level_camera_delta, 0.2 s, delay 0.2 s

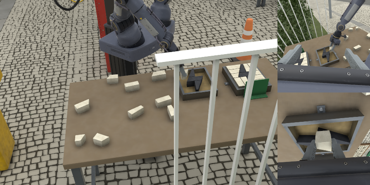R 172 948 1383, 41 91 5, -12 0 99, 37. L 271 619 1732, -14 28 -95, -95 22 20, 110. Base. Camera 1052, -4 61 79, 100 7 0

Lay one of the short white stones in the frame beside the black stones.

R499510499500500500463 L500500500500500500500 B500500500
